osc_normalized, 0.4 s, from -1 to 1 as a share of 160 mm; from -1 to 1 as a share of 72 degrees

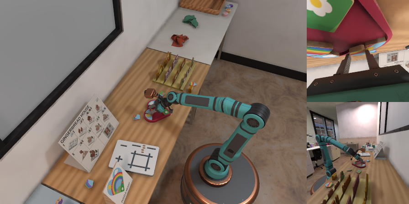R 609 -193 40, 74 2 -67, -3 100 0, 44. Base. Camera 454 975 1453, 7 -66 -75, -99 -12 1

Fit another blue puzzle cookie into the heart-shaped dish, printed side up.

[0.010, -0.004, -0.006, 0.000, 0.000, 0.000, 0.22, 0.000, 0.000, 0.000]
